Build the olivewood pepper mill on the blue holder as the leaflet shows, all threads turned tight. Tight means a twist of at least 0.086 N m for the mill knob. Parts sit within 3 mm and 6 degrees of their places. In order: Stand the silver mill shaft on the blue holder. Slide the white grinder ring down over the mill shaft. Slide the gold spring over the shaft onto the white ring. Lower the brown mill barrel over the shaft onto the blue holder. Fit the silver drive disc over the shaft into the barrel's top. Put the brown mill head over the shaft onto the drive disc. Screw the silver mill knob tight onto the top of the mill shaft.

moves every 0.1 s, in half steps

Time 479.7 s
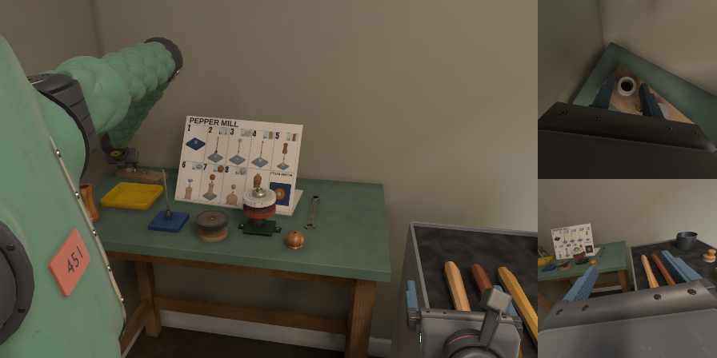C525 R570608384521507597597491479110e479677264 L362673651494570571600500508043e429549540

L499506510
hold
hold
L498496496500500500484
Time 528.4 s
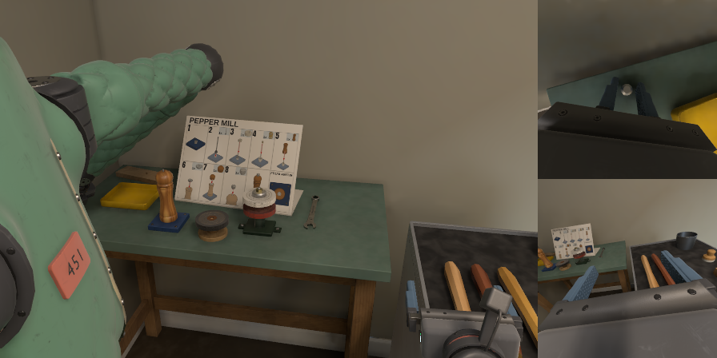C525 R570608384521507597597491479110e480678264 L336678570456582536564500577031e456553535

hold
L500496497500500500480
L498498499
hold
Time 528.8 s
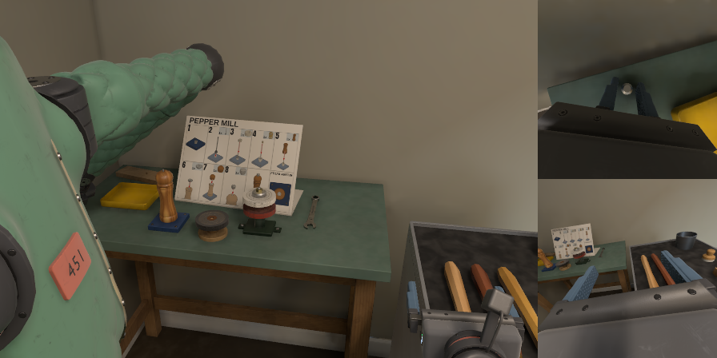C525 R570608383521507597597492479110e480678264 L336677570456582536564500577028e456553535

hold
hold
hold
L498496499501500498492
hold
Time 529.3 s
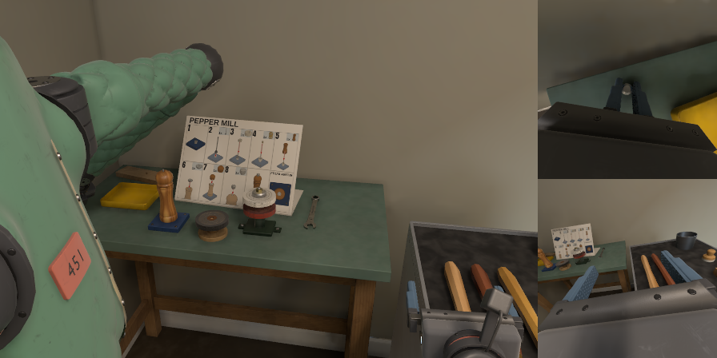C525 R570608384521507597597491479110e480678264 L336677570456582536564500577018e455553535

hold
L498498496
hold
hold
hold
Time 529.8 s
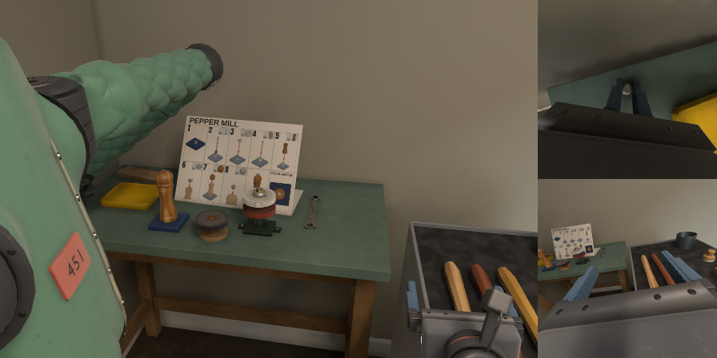C525 R570608384521507597597491479110e480678264 L336677570456582537564500577018e455553535

L500478497
L503458497
L518440494500502500500e533460488
L536430491e552452481
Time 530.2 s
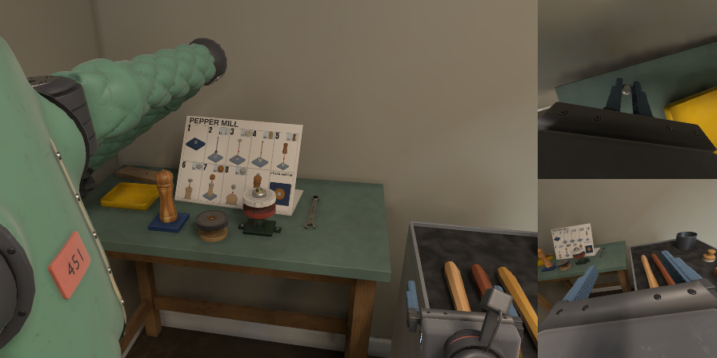C525 R570608384521507597597491479110e479678264 L337672569456582537564500577018e459548534

L564434486500506500500e571456471
L587444484500510500500e587460461
L598448483500510500500e598462451
L599448481500510500500e593458448
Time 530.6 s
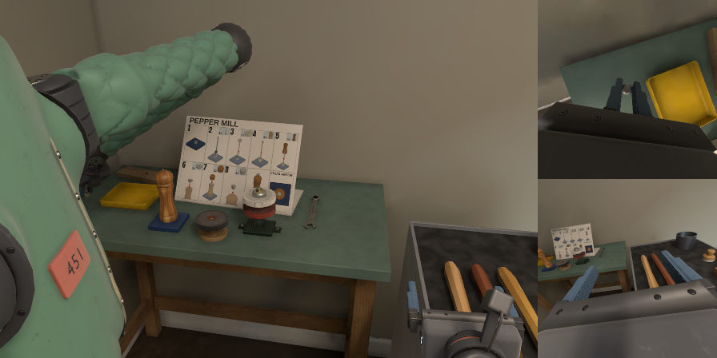C525 R570608383522507597597492479110e479677264 L355657567459582539569500573018e477539526

L596448479500512500500e589454444
L591444482500514500500e583454441
L587442484500524500500e587466437
L581442484500534500500e577480439
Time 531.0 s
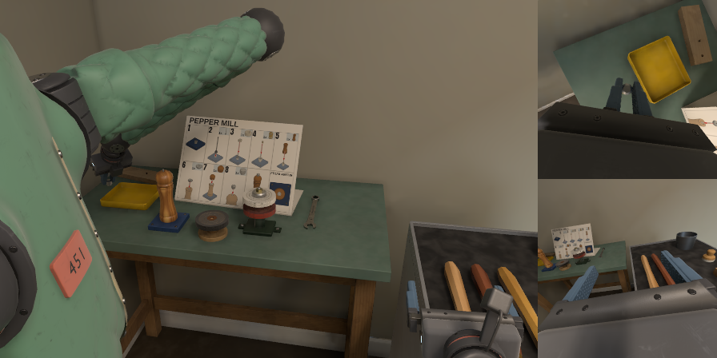C525 R570608384521507597597491479110e479677264 L376646563464582544577500564018e495530513

L577440486500538500500e568488440
L577436486500540500500e568482437
L571440486500538500500e555480444
L570446485501538498500e549480447
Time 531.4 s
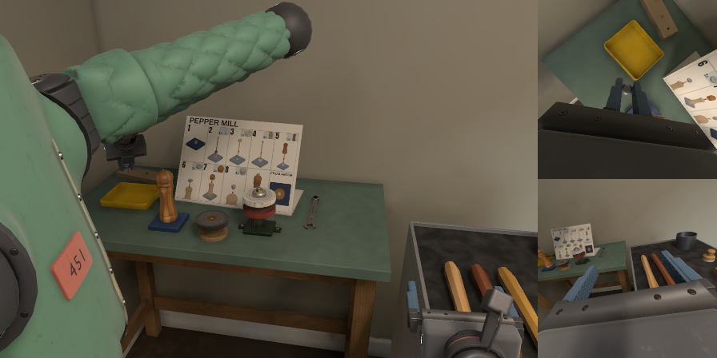C525 R570608384521507597597492479110e479678264 L393633560477582553592500539018e509526501

L570454485501538498500e545486449
L570464485500538500500e542492449
L578476484500536500500e547494443
L589486483501534498500e548498439
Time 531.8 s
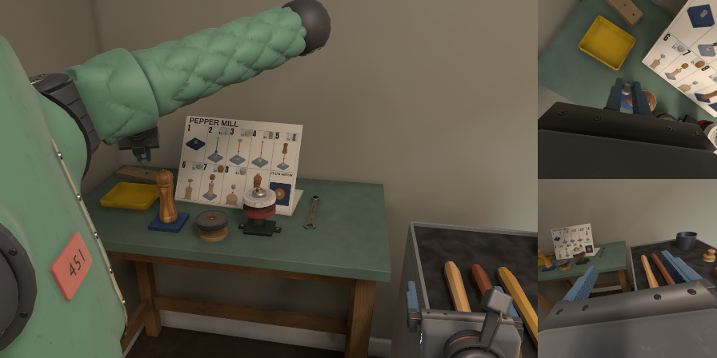C525 R570608384522507597597491479110e479678264 L409626558493582557599500512018e518524491

L574494483500526500500e542502446
L547500487498518499500
L521502494
hold
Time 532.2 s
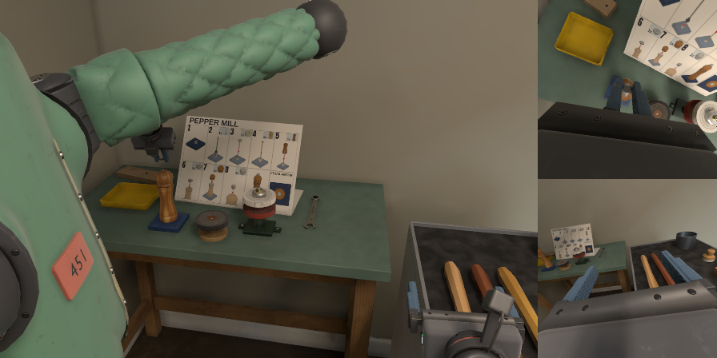C525 R570608383521507597597492479110e479677264 L421626555501582557600500498018e523524484

hold
hold
hold
L500500497
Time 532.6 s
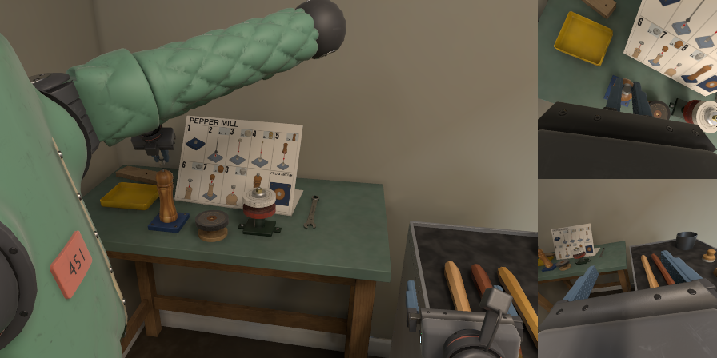C525 R570608384521507597597491479110e479677264 L421626555501582557600500498018e523524484

L500506497
L497508497
L497508497
L500508497
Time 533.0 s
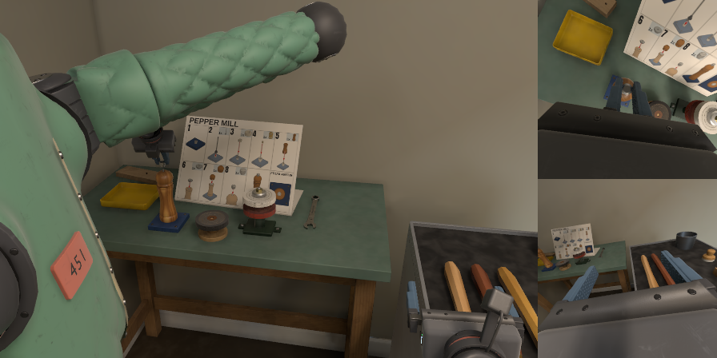C525 R570608384521507597597491479110e479677264 L421628555501582557600500498018e523526485

L500508497
L498506496
L497506497
L497506497e503504497
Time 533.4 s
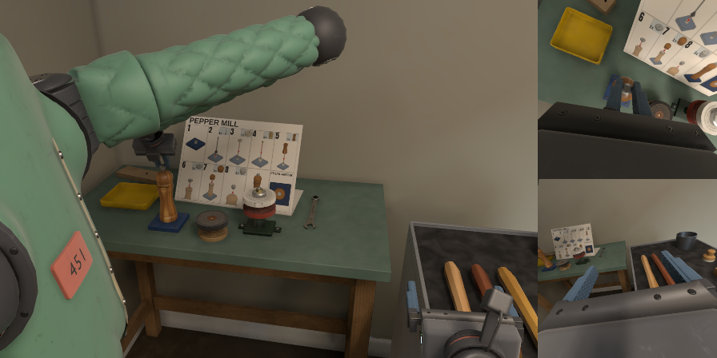C525 R570608384521507597597491479110e479677264 L421630555501582557600500498018e523528485

L497506497e503502497
hold
L498496496
hold
hold
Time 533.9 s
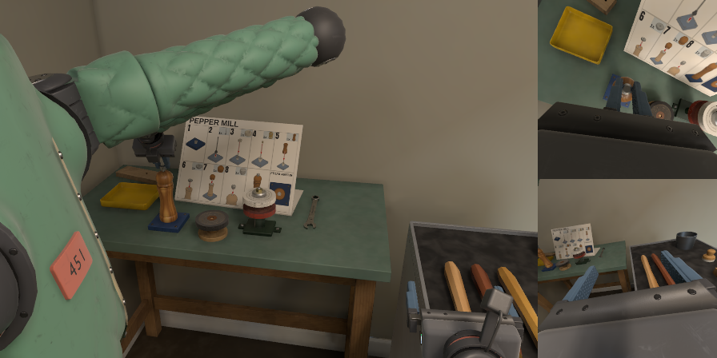C525 R570608384521507597597491479110e479677264 L421631555501582557600500498018e523528485

hold
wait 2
L500496497500500500512
hold
hold
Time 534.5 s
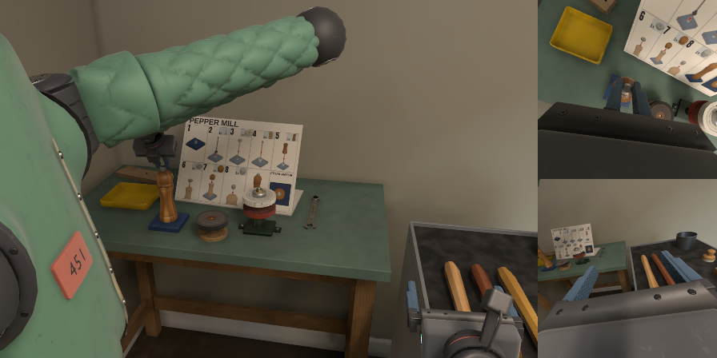C525 R570608384521507597597491479110e479677264 L421631555501582557600500498018e523528485

hold
hold
hold
L497494495
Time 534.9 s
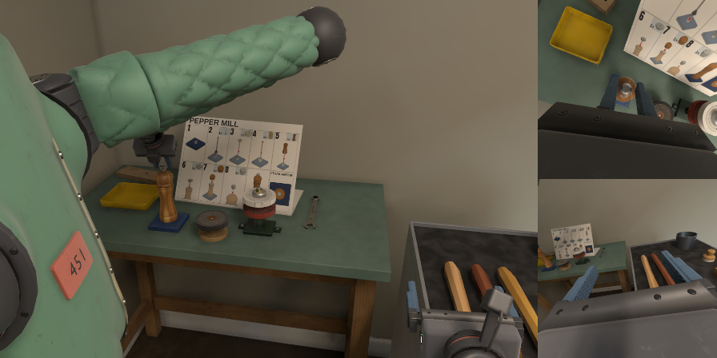C525 R570608383521507597597491479110e479677264 L421631555501582557600500498030e523528485

L496480486
L498466477
L498454477
L497454479497496500500e505458475
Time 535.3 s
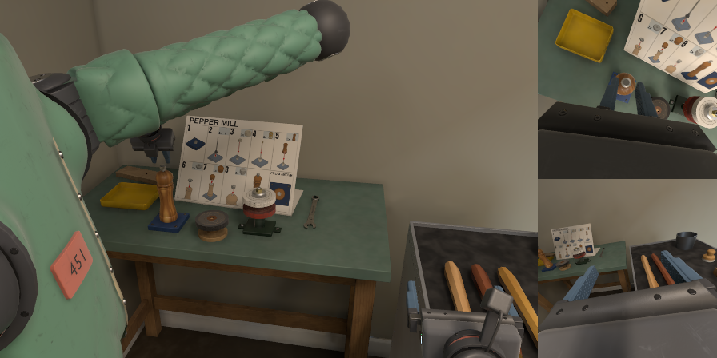C525 R570608384521507597597491479110e479677264 L421625552501582557600500498030e525525482

L495468488490486499500
L494486495484478500503
L494494498481472497500
L496494499480470496500
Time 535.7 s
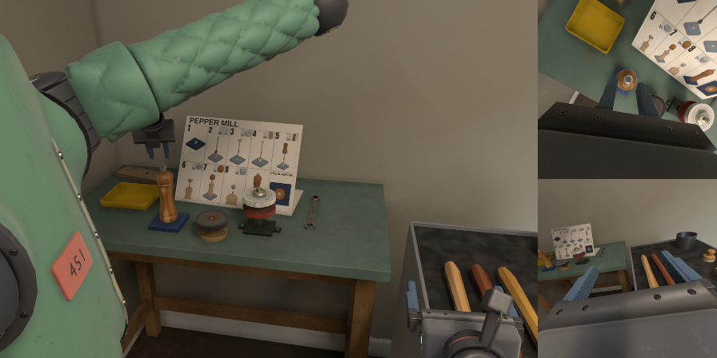C525 R570608384521507597597491479110e479677265 L420621551493589546599499516033e522512480

L496492499477468496500e470424498
L497492497478468495500e463424503
L497492497480470493500
L497492500478470492500
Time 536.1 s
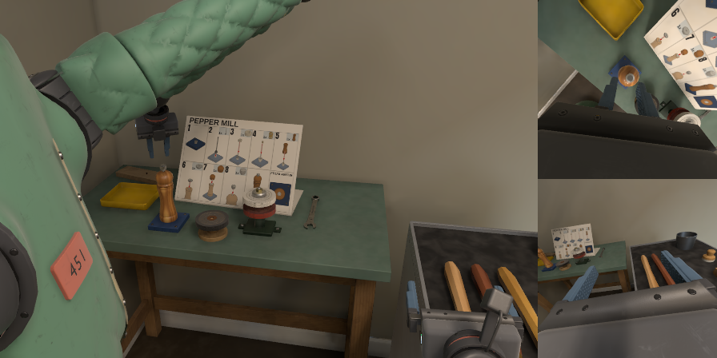C525 R570608383521507597597491479110e479678264 L420620551489595529592500538033e514497482

L499494502479468491500
L500494503481468489503
L500494503481468489500
L499494504482468487500
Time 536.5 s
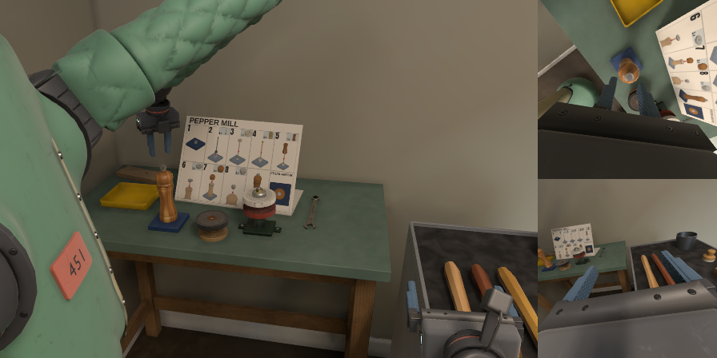C525 R570608384521507597597491479110e479678264 L420620552491599512581500559036e508493486

L500494503483470486500
L500492503485472487500
L500492503491480489500
L500496500494486492500
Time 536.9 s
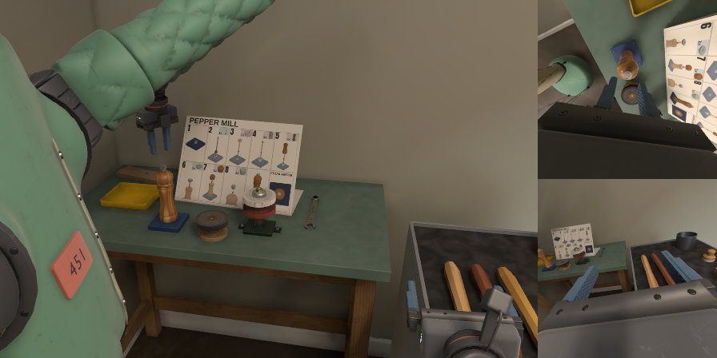C525 R570608384521507597597491479110e479678264 L420619553498600502570500572036e505493491

hold
hold
L500498497500500500497
L500510497
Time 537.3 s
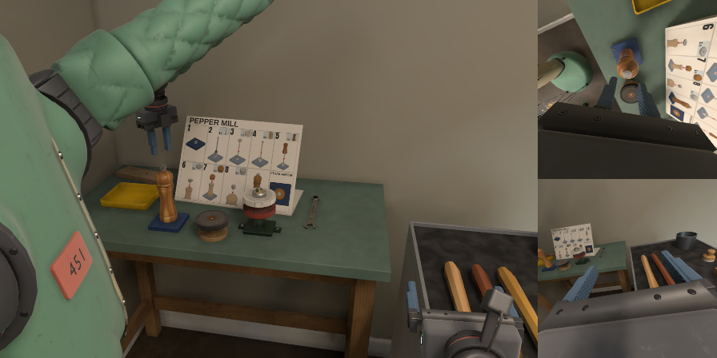C525 R570608383521507597597492479110e479677264 L421619553500600500567500574036e504494492

L498524499500500500495
L497542497
L497552497
L498544499
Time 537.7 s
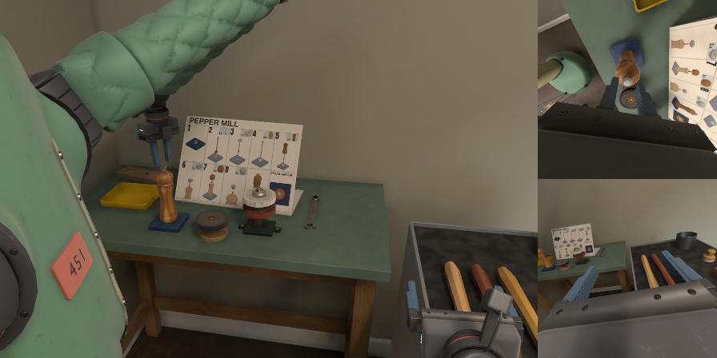C525 R570608384521507597597491479110e479678264 L421629554500600500567500574031e503498496

L498532499
L498514496
hold
hold
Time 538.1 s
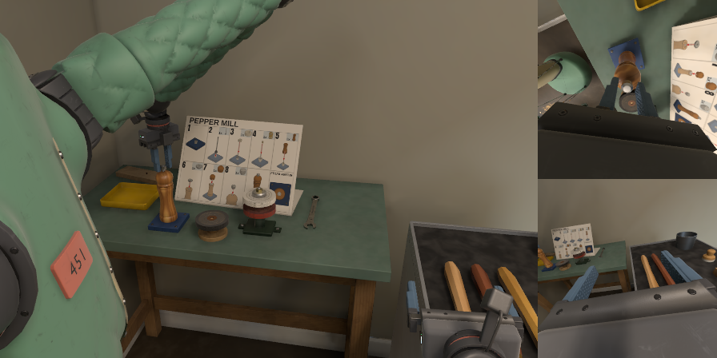C525 R570608383521507597597491479110e479677264 L421633553500600500567500574031e502500498

L498496499500500500480
hold
hold
hold
hold
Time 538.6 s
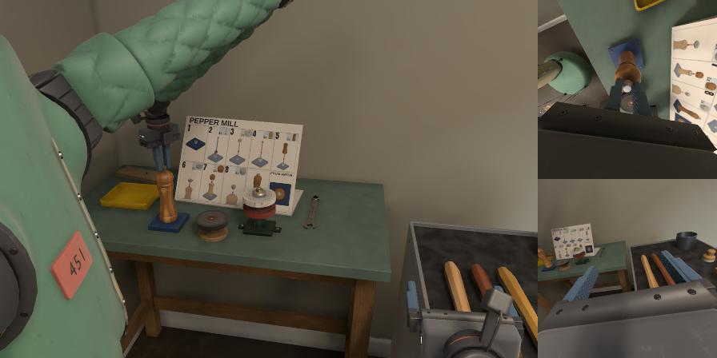C525 R570608384521507597597491479110e479678264 L421633554500600500567500574018e502500498

L498496496501500498492
hold
hold
hold
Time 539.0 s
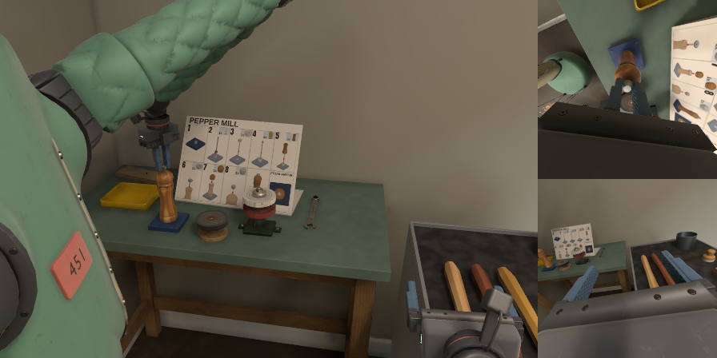C525 R570608384521507597597491479110e479678264 L421633554500600500567500574018e502500498

L498498499500546500500
L498498499500592500500e486482504
L497498497500612500500
L497498497501612498500
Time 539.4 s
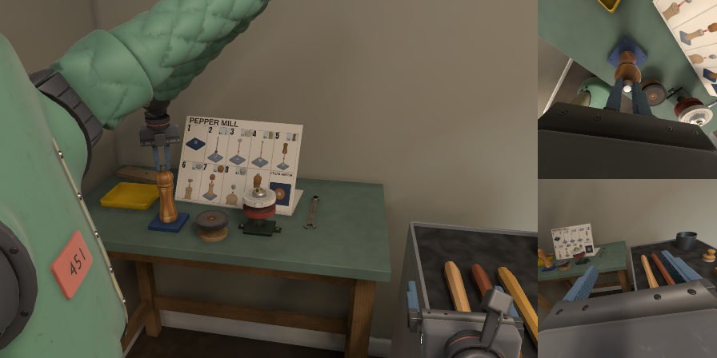C525 R570608383521507597597491479110e479677264 L421633554500600500598500518018e498496499

L497498497500610500500
L500498497502612501500
L500498497502614501500
L497498497500610500500e462466508
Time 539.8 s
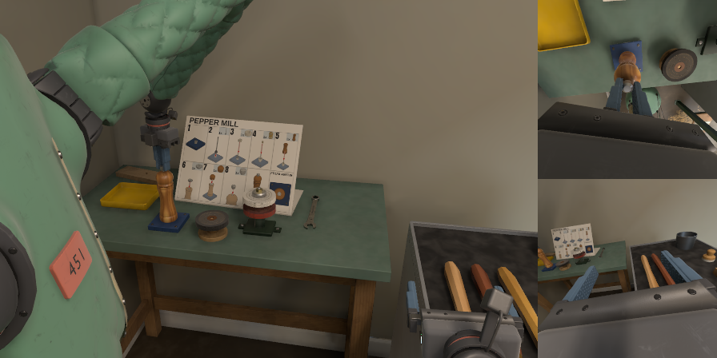C525 R570608383521507597597492479110e479677264 L421633553499600500579501439018e492489500

L497498497500612500500
L497498497500612500500
L498498499500610500500
L498498499500604500500
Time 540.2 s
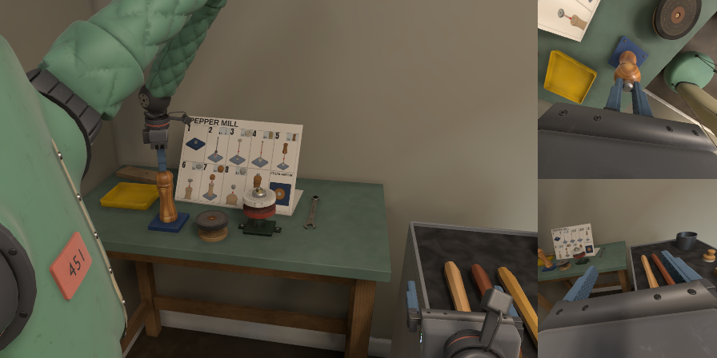C525 R570608384521507597597491479110e479678264 L421633554500600500508500400018e480480502

L500498497500566500500
hold
L500498497500504500500
hold
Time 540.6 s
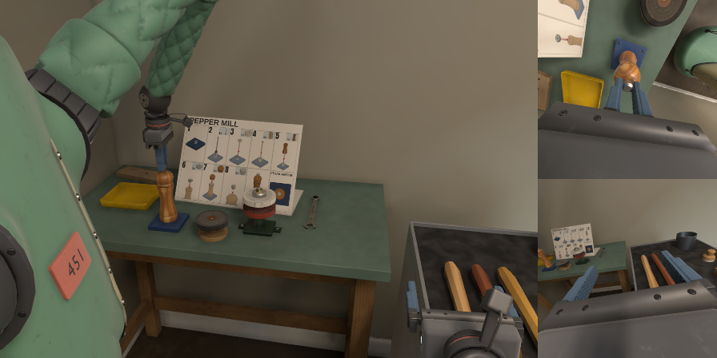C525 R570608384521507597597492479110e479678264 L421633554499600500489500401018e476476503

L500498497500500500510
L497498497501498498509
hold
hold
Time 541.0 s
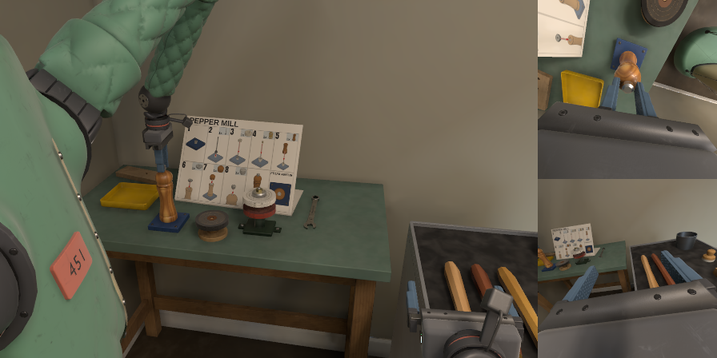C525 R570608384521507597597491479110e479678264 L421633554500600501489501401027e475476503

L498496496500492500500
L500496497500454500500
L500496497500412500500
L500496497500394500500
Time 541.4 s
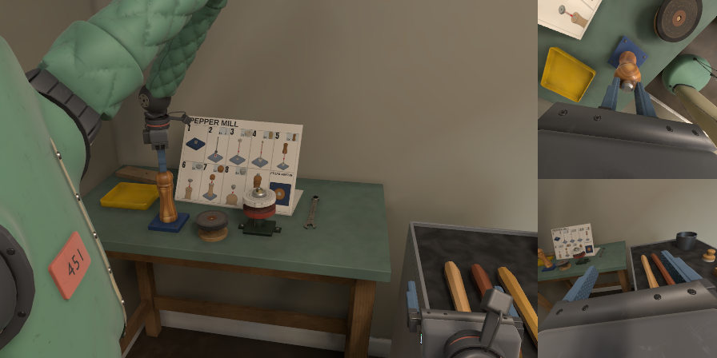C525 R570608383522507597597491479110e479678264 L421633553500600500533500406027e481480502

L498496499500388500500
L497498497501390498500
L495498496501390498500
L495496496501388498500
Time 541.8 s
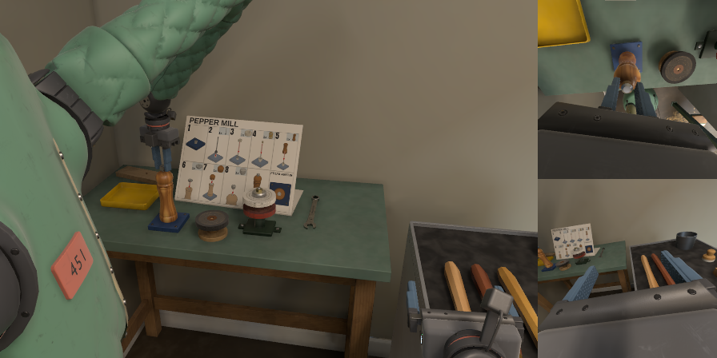C525 R570608384521507597597491479110e479678264 L421633554500600500592500461027e492489500

L497496497500388500500
L498496499500390500500
L500496497500390500500
L500496497500390500500
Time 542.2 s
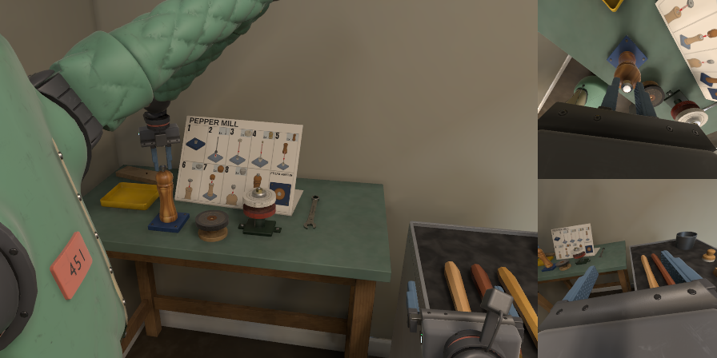C525 R570608384521507597597492479110e479678264 L421633554500600500594500533027e499497498

L497496497500390500500
L497496497501390498500e522528495
L497498497501388498500
L497498497500390500500
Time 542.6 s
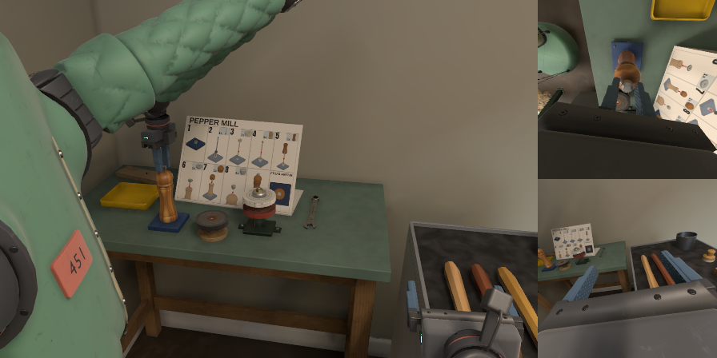C525 R570608384521507597597491479110e479677264 L421633554500600500529500596027e504503497

L497498497500390500500
L500496497500390500500
L500496497500388500500e516522493
L500496497501390498500
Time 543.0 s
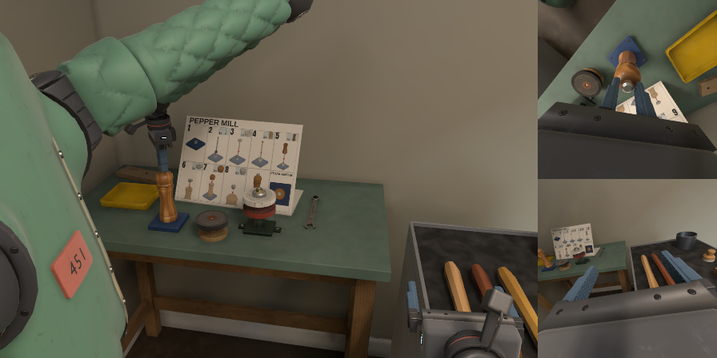C525 R570608384521507597597492479110e479677264 L421633554500600500448500586027e507508496

L497496497501388498500
L497496497500388500500
L498496499500386500500
L498496499500390500500
